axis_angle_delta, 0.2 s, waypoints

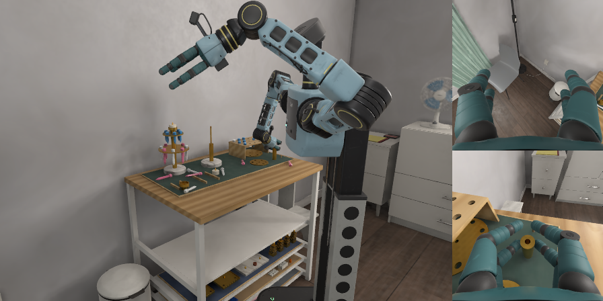R 73 -658 93, -48 -72 -50, -83 56 0, 11, tips 19 -14 130, 19 13 129, -19 17 130, -19 -17 131. L 484 428 567, 84 0 -54, 0 -100 0, 112, tips 19 66 131, 19 -66 131, -19 -66 131, -19 66 131. Base. Camera 357 1202 606, 1 -96 -28, -100 -1 0

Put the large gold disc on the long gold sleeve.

right position: 0.0 0.0 0.0; gripper: 0.0; thumb: 0.0 1.3 -0.6; index: 0.0 -1.9 -0.9; middle: 0.0 -2.4 -1.1; ring: 0.0 2.5 -1.1
left position: 0.0 0.0 0.0
base: 0.0 0.0 0.0
